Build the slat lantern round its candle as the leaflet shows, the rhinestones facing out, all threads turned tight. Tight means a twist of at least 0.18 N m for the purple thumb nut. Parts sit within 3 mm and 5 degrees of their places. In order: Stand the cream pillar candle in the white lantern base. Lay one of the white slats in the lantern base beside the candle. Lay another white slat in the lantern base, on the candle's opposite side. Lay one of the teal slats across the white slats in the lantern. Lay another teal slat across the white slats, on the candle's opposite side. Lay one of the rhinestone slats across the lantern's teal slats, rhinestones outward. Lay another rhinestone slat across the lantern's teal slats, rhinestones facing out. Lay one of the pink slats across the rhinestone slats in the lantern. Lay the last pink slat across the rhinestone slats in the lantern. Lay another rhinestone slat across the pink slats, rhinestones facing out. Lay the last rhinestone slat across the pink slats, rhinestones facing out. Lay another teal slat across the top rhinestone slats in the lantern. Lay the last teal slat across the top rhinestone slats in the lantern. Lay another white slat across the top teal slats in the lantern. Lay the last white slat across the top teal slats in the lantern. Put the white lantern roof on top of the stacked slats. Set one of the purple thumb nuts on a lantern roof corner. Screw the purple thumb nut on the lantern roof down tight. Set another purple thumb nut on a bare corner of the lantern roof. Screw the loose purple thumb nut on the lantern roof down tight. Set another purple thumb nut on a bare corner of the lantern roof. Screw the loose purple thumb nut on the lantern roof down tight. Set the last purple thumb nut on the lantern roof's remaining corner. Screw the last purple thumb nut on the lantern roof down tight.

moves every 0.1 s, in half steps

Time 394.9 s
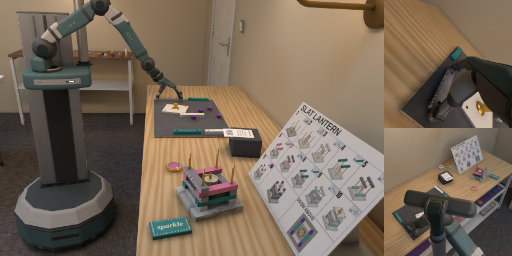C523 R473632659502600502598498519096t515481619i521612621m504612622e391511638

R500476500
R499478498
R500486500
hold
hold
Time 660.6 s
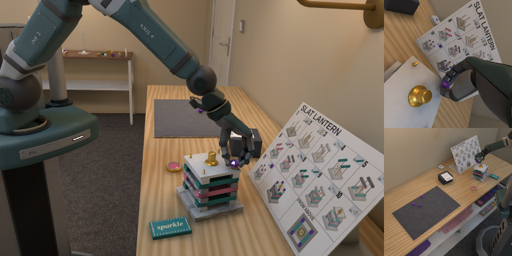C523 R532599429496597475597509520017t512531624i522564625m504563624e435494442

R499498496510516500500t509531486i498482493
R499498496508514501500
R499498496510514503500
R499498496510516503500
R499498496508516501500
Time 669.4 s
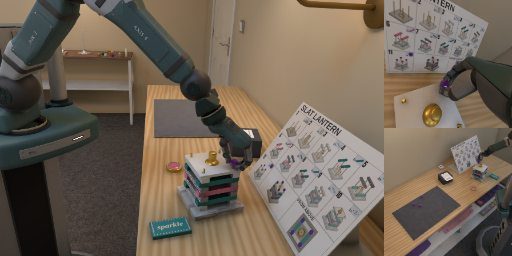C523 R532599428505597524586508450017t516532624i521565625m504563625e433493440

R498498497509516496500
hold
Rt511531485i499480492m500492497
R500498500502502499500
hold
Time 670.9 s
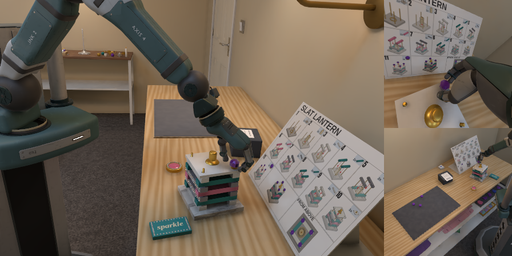C523 R532599428509595528583509444035t516522624i521573625m504572625e433493439

Rt499500500
hold
hold
R501476509500498500500t500498500i500503500m500503500
R506454525500496500500
R513454560500488500500t500498500
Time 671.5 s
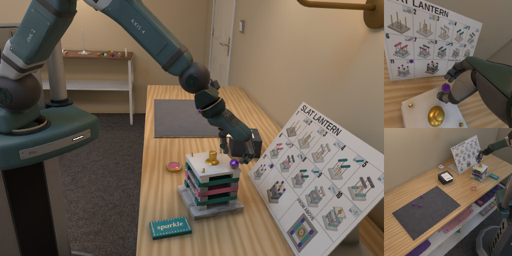C523 R533593432508595529584509447039t515520624i521574625m504574625e431492441

R517470593500482500500
R519482617500478500500
R516486629500476500500
R510486635500476500500
R504488637500476500500
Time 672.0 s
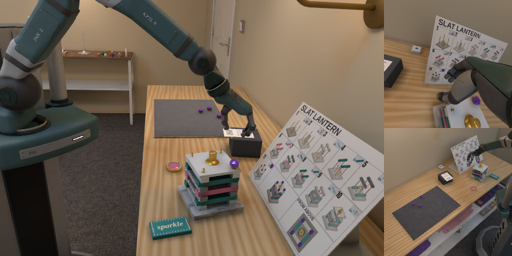C523 R537588464502596529594509466040t515520624i521574625m504575625e431491450

R497488637500476500500
R493490638502476499500
R485490638502476499500
R479490636500476500500
R474488626500476500500
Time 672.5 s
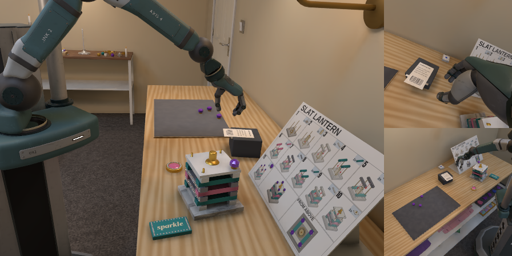C523 R533585499495596529599509488040t515520624i521574625m504575625e431493461

R470490617500478500500
R471490601502482499500
R474492585502486499500
R484496550
hold
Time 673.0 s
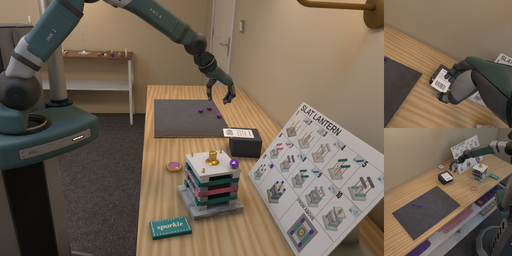C523 R528583520492595528600508501040t515520624i521574625m504575625e430493469

R498500504500500500500
hold
hold
hold
B500500497
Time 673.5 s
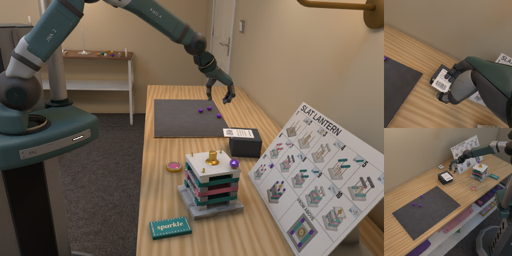C523 R527583520492595529600509501040t515520624i521574625m504575625e430494469

B500500489
B500500477
R500500497 B500500464
B500500453
R500500497 B500500444
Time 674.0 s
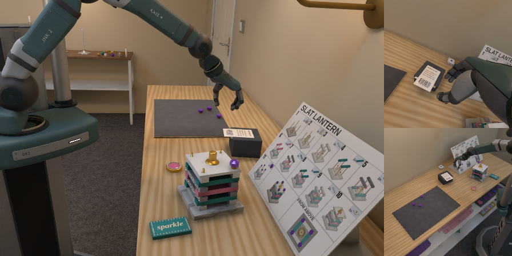C523 R534584500495595529599509489040t515520624i521574625m504575625e431493463

B500500436
B500500430
R499498498 B500500425
B500500423
B500500423
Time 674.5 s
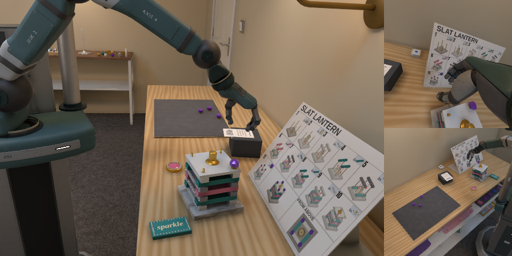C523 R539583455503596529592508462040t515520624i521574625m504575625e430493447

B500500424
B500500427
B500500433
B500500441
R500500500 B500500449
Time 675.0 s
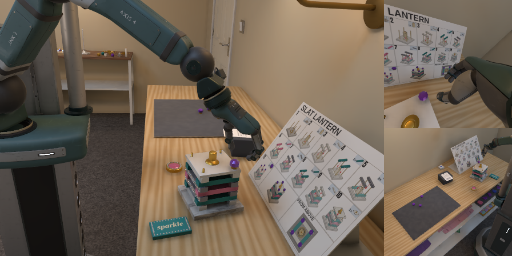C523 R533583413511595528580509440040t515520624i521574625m504575625e425493433

R500500500 B500500459
R500500500 B500500470
R500500503 B500500483
R501500504 B498500494
B491500500
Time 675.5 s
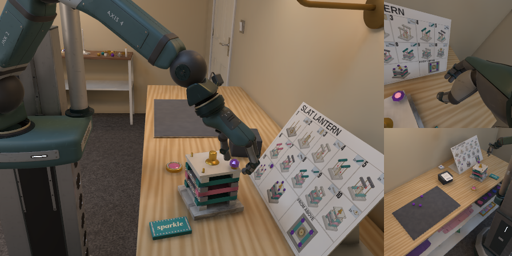C523 R529584402513595527575509434040t515520624i521574625m504575625e423493428

B479500501
B465500501
B453500500
B445500500
B440500500
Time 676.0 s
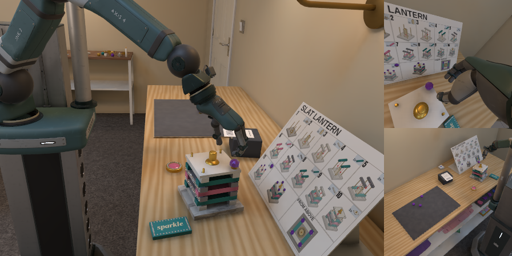C523 R526584425513595527575509435040t515520624i521574625m504575625e420493448

B438500500
B439500500
B443500500
B451500500
B462500500
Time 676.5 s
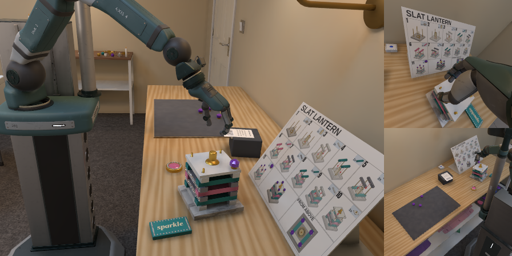C523 R521583455513596527575508435040t515520624i521574625m504575625e415493479

B475500500
B489500500
B499500505
B504500516
R500500500 B507500531
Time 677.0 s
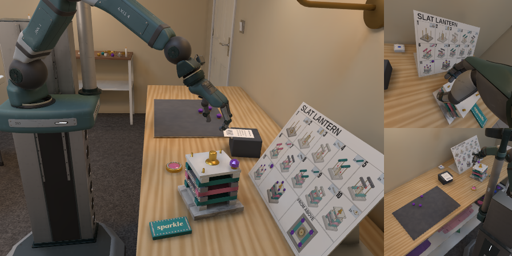C523 R522584462512595527577509437040t515520624i521574625m504575625e414493486

R501498504 B509500545
R501500502 B512501556
R501500502500500500500 B513501564
B514501569
B515501572
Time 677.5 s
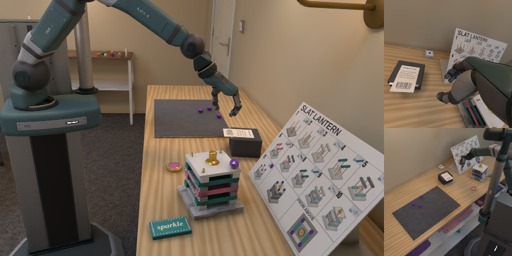C523 R532583494505595529589509456040t515520624i521574625m504575625e421494491

B516501574
B515501573
B514501569
B513501561
B511501551
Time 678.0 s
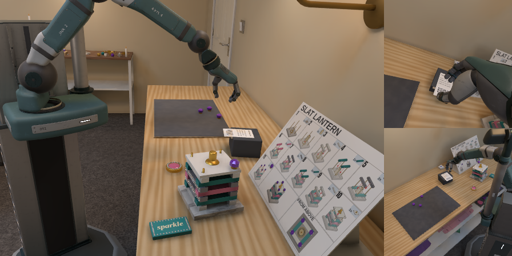C523 R534583530498595530598509480040t515520624i521574625m504575625e428494499

R499500498 B508500539
B505500526
R499498498 B503500513
R500500497
R500500497
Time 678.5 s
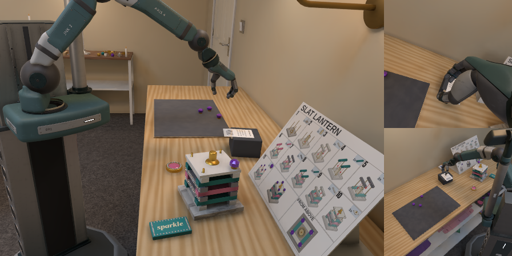C523 R533584539496595530599509487040t515520624i521574625m504575625e429493502

hold
hold
R498482511500496500500
R494470526497490500500
R488490555494480499500
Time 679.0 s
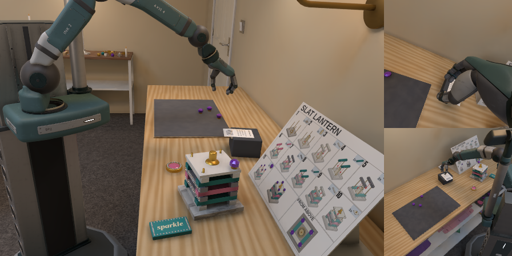C523 R532580542495596528599508491040t515520624i521574625m504575625e428493503

R484520585492472499500
R481542602489468498500
R479548606490466497500
R477550605490466497500
R477550605490466497500
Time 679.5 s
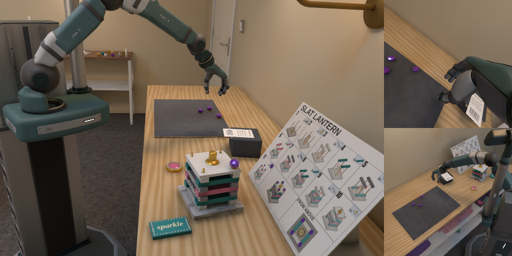C523 R527592569490598515597507521040t515520624i521574625m504575625e433499514

R478552607490466497500
R476554608491466494500
R476554608491466494500
R477552609491468494500
R476552608492468496500
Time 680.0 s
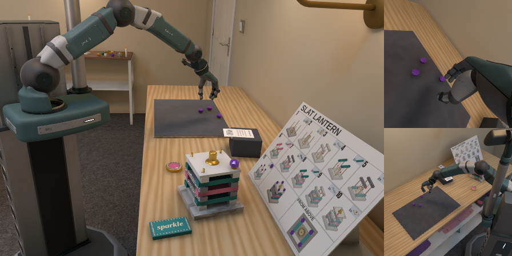C523 R521606597491600503586506550040t515520624i521574625m504575625e438513529

R476550601492470496500
R479546588494474495500
R483542573497478495500
R487538551498486497500
R492536530499492498500
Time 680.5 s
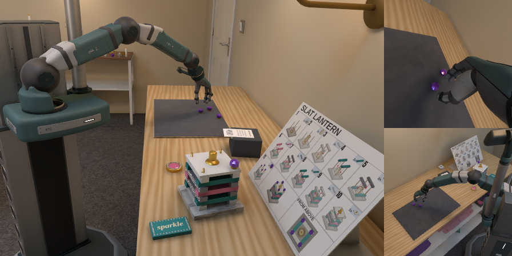C523 R517618616494600495575507566040t515520624i521575625m504575625e440529541

R495522513
hold
R497500500
hold
R500504500
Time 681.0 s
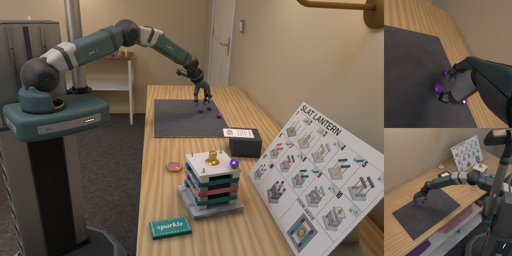C523 R517620617495600496574507567040t515520624i521575625m504575625e440532542

R500522500
R498540501500498500500
R498544501
R500536500
R500518500
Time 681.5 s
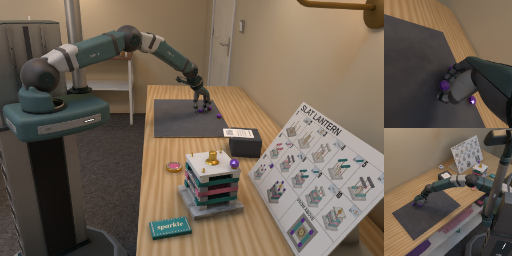C523 R517630617495600495574507567040t515520624i521574625m504575625e441537544

hold
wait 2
R500500500500500500500t500505500i500496500m500495500
hold
Rt500505500i500496500m500495500
Rt500504500i500496500m500495500
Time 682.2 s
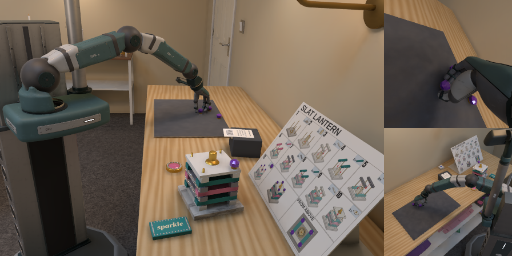C523 R517630617495600495574507567031t515524624i521571625m504570625e441537544

Rt500503500i500496500m500495500
Rt500503500i500496500m500495500
Rt500504500i500496500m500495500
Ri500496500m500495500
Rt500499500i500496500m499500500
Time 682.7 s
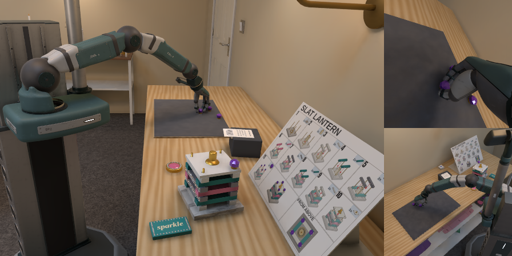C523 R517630617495600495574507567022t515528625i521565625m504563626e441537544

Rt500503499i500499499m500499499
Rt501510498i500496499m500498499
Rt501516496i500494498m500495498
Rt501511498i500495499m500496499
Ri500493498
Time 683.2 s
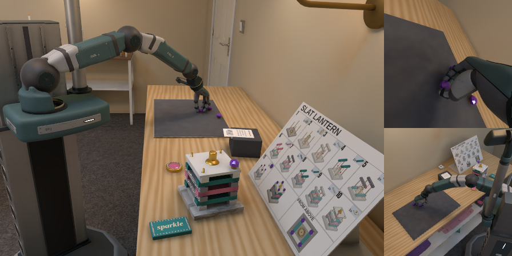C523 R517630617495600495574507567019t515530624i521565625m504563625e441537544

Rm501495498
Rt500510497
hold
R502486496
R508462487500502500500
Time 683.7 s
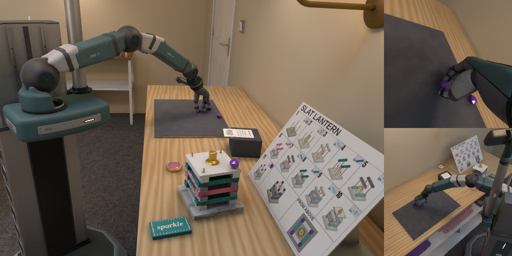C523 R517629617495600495574507567019t515529624i521564625m505563625e441537543

R519450464500506500500
R534458434500512500500t501511497
R550468408500516500500t501512497
R555474392500518500500i499493498
R554476383500520500500i499492498
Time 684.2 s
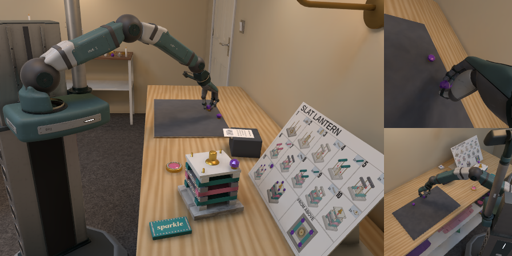C523 R527619598495600496581506558019t516529624i521564625m505563625e444526534

R551476378500520500500
R547476376500520500500t501513496m500495498
R541478375500520500500t501514496i500491497
R537478373498520501500t501515496m500494498
R533476371498520501500
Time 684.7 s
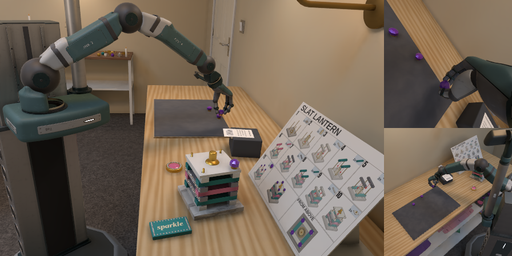C523 R538612566494600497591507542019t516530624i521564625m504563625e446516519

R528476370500520500500
R522476369500520500500
R515476369500520500500
R511476367500522500500
R505476366500522500500
